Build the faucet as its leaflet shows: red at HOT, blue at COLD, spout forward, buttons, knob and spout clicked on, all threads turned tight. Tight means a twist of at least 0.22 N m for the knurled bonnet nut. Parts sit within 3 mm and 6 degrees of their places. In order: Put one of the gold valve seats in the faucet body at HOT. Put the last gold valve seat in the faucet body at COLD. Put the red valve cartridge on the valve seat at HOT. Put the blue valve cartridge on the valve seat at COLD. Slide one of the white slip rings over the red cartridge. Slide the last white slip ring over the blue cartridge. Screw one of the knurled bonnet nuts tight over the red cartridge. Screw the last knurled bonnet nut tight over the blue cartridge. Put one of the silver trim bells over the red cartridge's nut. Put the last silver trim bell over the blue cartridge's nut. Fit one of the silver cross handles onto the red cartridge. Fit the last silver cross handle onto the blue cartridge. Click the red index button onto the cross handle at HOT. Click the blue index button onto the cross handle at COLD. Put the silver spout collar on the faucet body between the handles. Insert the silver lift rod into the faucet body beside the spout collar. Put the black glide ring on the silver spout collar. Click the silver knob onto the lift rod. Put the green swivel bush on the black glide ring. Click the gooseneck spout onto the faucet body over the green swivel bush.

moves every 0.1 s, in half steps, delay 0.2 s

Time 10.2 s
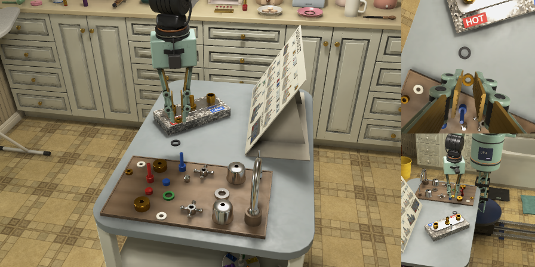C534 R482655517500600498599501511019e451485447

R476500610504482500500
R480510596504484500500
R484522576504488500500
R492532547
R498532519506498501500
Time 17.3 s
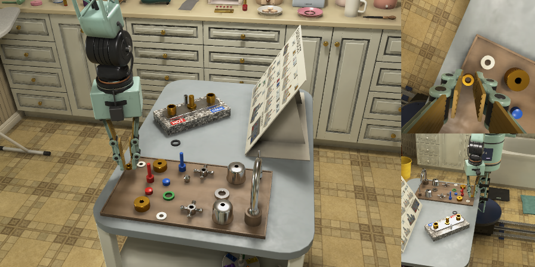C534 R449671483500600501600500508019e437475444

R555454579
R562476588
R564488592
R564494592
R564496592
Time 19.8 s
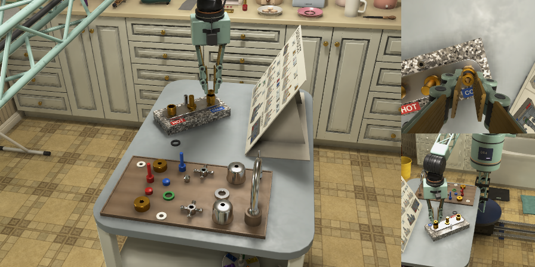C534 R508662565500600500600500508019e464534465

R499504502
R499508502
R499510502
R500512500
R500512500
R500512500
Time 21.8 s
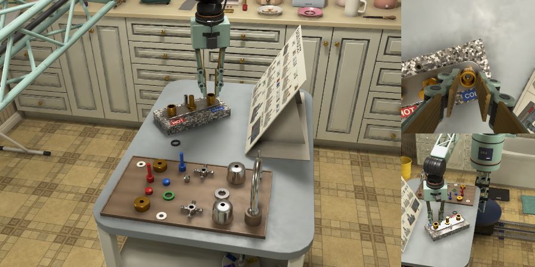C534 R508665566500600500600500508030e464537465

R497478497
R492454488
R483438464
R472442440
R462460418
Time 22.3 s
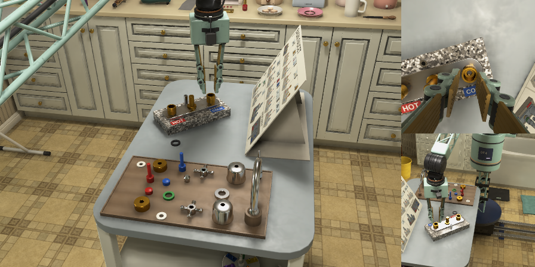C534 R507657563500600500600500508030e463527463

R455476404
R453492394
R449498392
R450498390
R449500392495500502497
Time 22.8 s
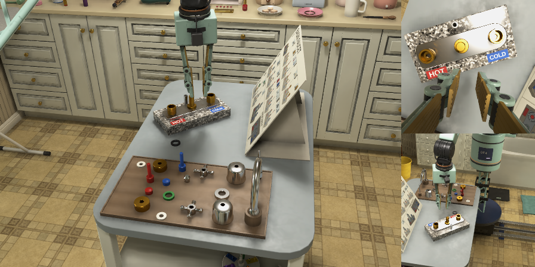C534 R495652538501600502600499508030e457495451

R451502393495500502497
R449502392
R450502390
R450500390
R451500393
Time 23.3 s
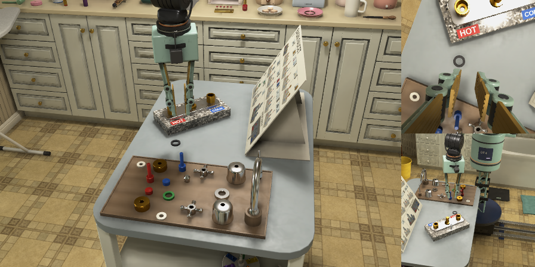C534 R482652511501600503600498508027e451476440

R450502395
R451502393
R451502393
R454510405
R462522422
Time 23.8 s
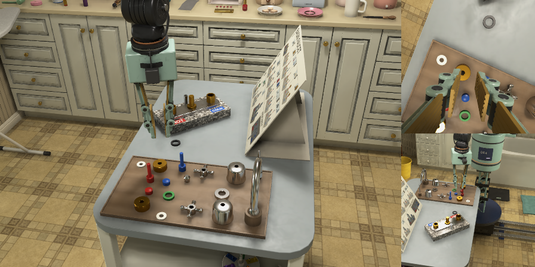C534 R469652483501600503600498508027e447463430

R476532450
R489534475
R497526497
hold
R500502500
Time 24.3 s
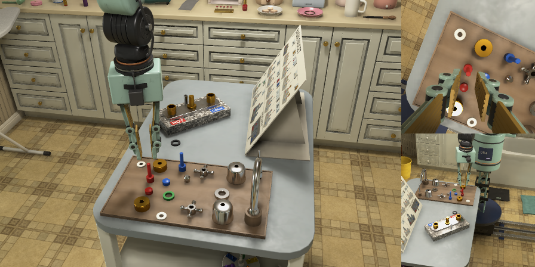C534 R464659471501600501600499508027e446464431

hold
hold
R500512500
R502530501499500502500
R501546503
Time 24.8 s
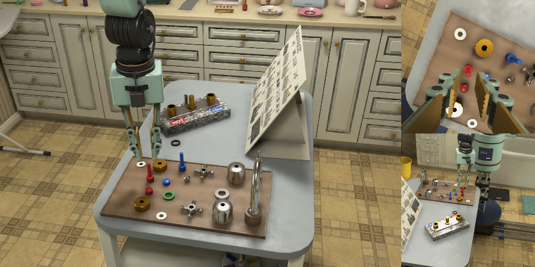C534 R464660471500600500600500508027e447465432

R501550503
R498542499
R500530500
R501516498
hold
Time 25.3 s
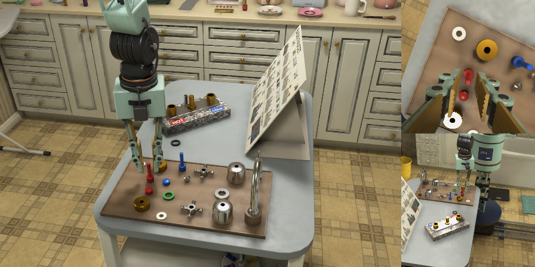C534 R464671472499600499600501508027e450474439

R498500499
hold
hold
hold
R500500500500500500473
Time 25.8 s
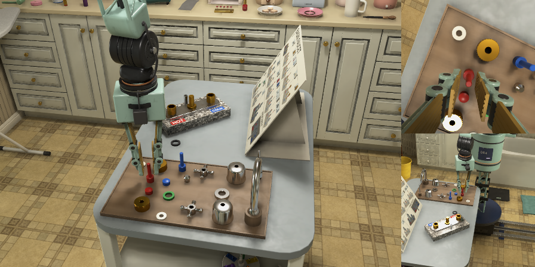C534 R464671472499600500600501508027e450474439

hold
hold
hold
hold
hold
hold
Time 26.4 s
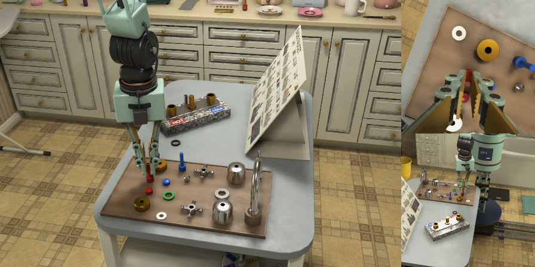C534 R464671472500600500600501508008e450474439

hold
R501476503
R503450512
R506430536
R510432566498498499500
R512448593497496501500
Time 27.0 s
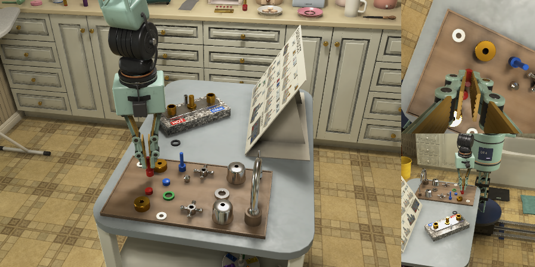C534 R464663475500600501600500508008e448468435

R514466607500496500500
R517482615502496501500
R518488617503496499500
R518488617504494500500
R516488617505494498500
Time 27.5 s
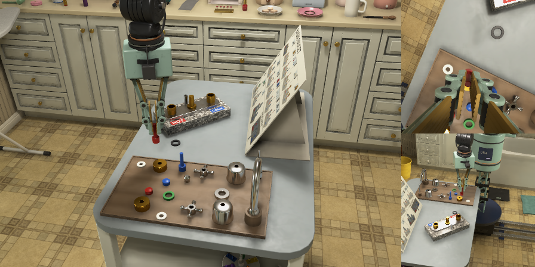C534 R468654501499600498599501512008e445472439

R516488617505496498500
R516488617505496498500
R516488617505496498500
R516490612505496498500
R513502600504496500500
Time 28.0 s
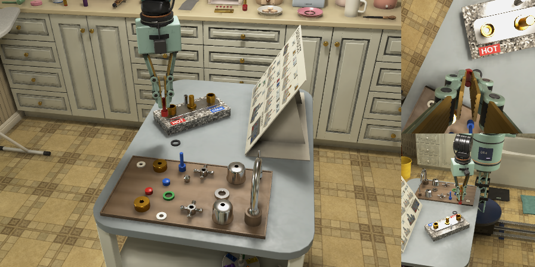C534 R473650530500600498599501516008e444486450

R512516582
R509528548
R505530519
R501522503
hold
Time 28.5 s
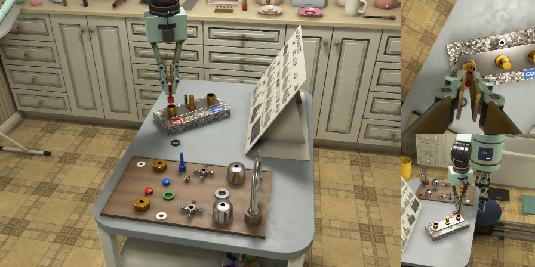C534 R475653547499600498598501518008e445500458

hold
hold
hold
R501504503
R501508503501498498500
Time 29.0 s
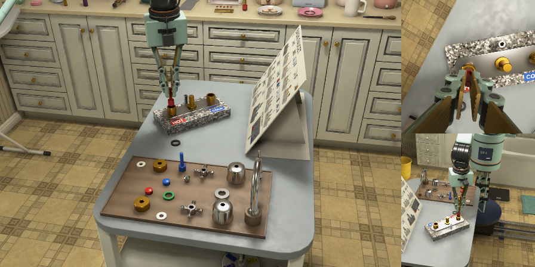C534 R475654547500600500598500518008e445499458

R501512503
R500512500
R500510500
R500512500
R500512500
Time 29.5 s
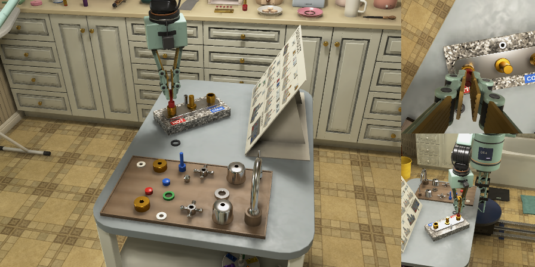C534 R475657548500600500598500519008e445501458

R500512500
R500512500
R500512500
R500508500
hold
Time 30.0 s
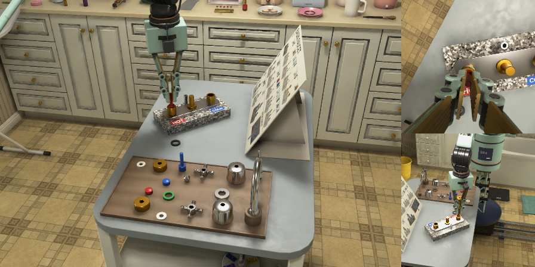C534 R475660548500600500598500519008e446503459

hold
R500502500500500500512
hold
hold
hold
hold
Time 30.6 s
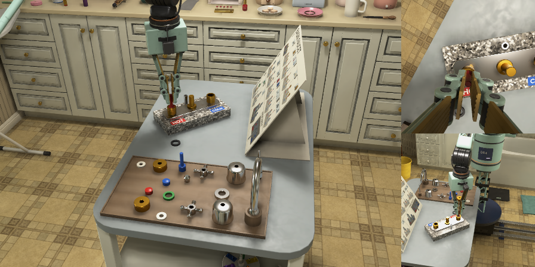C534 R475660548500600500598500519019e446503460

hold
R500476500
R501450498
R502422496
R502410490
R505410469
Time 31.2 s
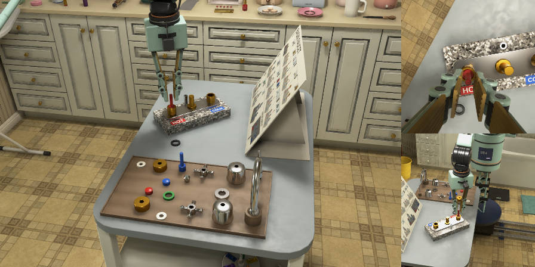C534 R475654547501600500598499519020e445497457

R508420442499500502503
R515452417
R517486402
R517514396
R517526398
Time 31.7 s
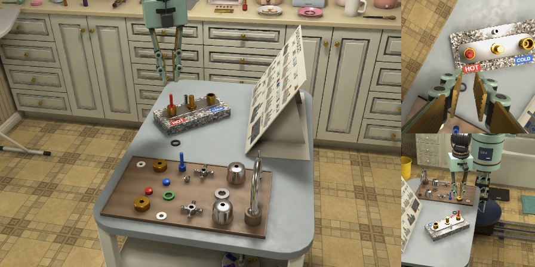C534 R478636534501600502598499519023e445478444

R517534398
R518536401496500500503
R518538399
R516538400
R516536400
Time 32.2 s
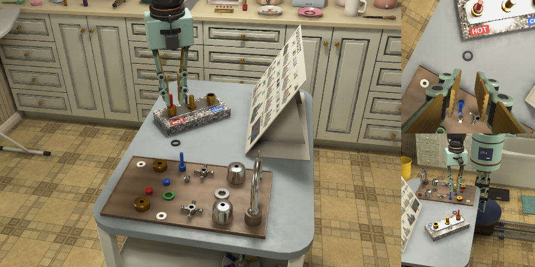C534 R482643508500600502598499519026e451470435

R515538406
R514542423
R509544445
R504540471
R502532490
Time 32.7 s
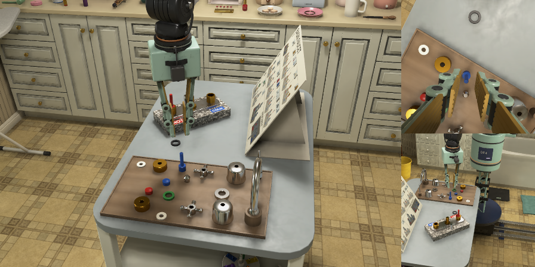C534 R485654485500600502598500519026e458468430

R499518497
hold
R500500500
hold
hold
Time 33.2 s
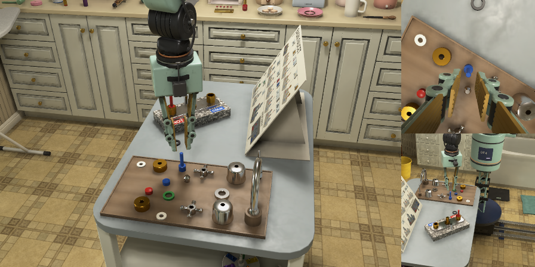C534 R486659483500600500598500519026e459471432

hold
R499516502
R500536504
R500550504
R499550502
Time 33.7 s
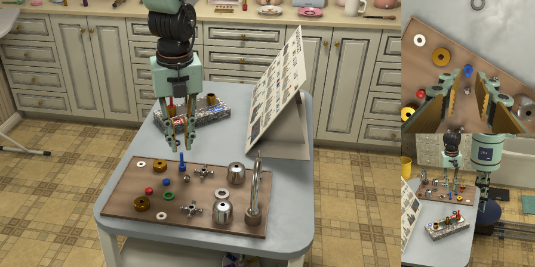C534 R486663483500600500598500519026e460474434

R500538500500500500500
R501526498
R500512500
hold
hold
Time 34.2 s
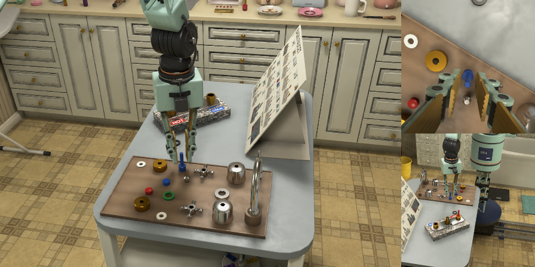C534 R486671483500600499598500519026e462480438

hold
R501500498500500500474
hold
hold
hold
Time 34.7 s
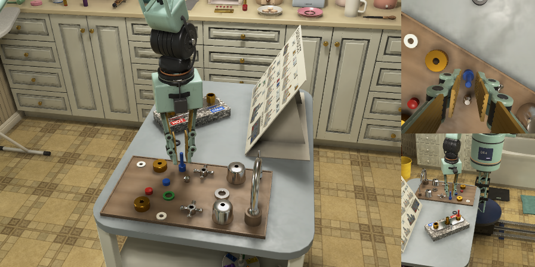C534 R486672483500600500598500519013e462480438

hold
hold
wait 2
R501478507
R505458519
R512452547
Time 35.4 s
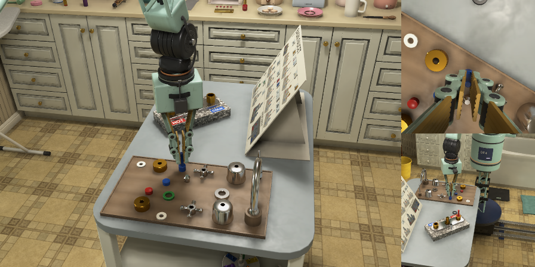C534 R486671483500600500598500519008e462480438

R522464575
R527474597
R528476604
R527478606
R527482606
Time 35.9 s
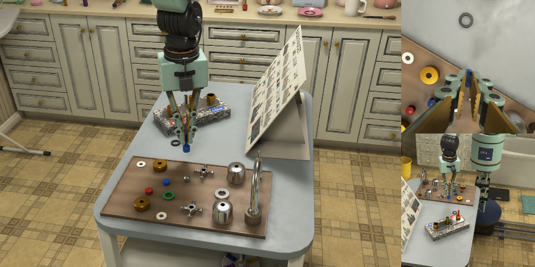C534 R490661500499600498598501519008e460482440

R528482604505500498500
R528480604
R528480604
R527480606
R527482606
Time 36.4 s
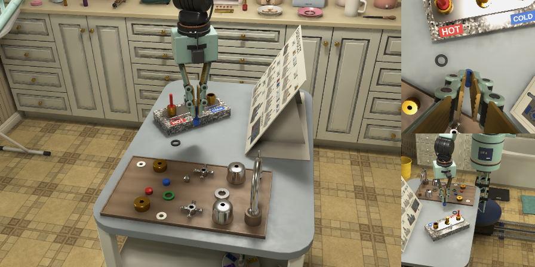C534 R498655526499600498598501519008e460494449

R527482606
R528482604
R527484602
R524498589
R519514570
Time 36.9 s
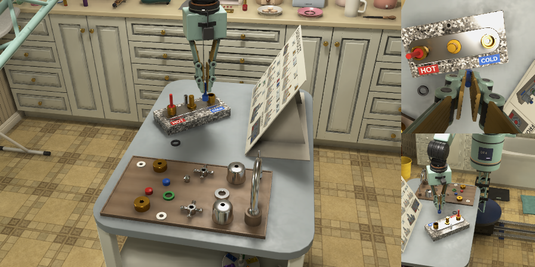C534 R505650553499600498598501519008e462516459

R512528542
R505530518
R502520505
hold
hold
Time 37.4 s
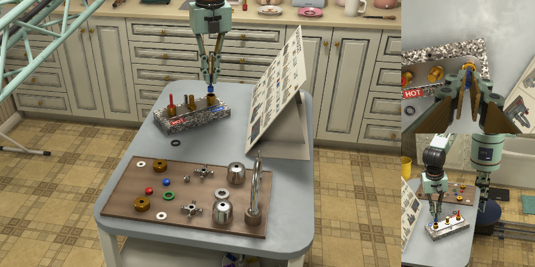C534 R508654565500600499598501519008e463531464

hold
R500502500
R499506502
R499508502
R501512503
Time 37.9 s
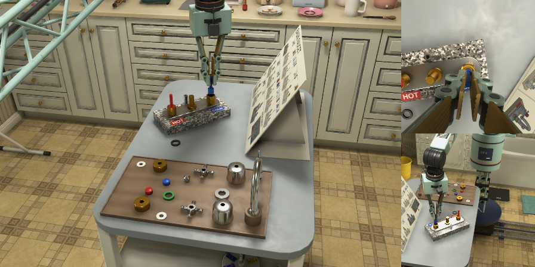C534 R508654565500600500598500519008e463530464

R500512500
R500514500
R500512500503500499500
R500512500
R500510500
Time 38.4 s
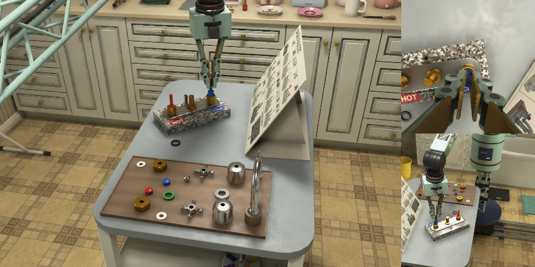C534 R508657565500600500598500519008e463532464

R500512500
R500512500
hold
hold
hold
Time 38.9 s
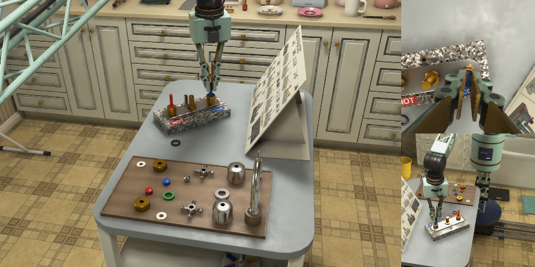C534 R508660566500600501598500519008e463533464

R501500498500500500512
hold
R500500500
hold
hold
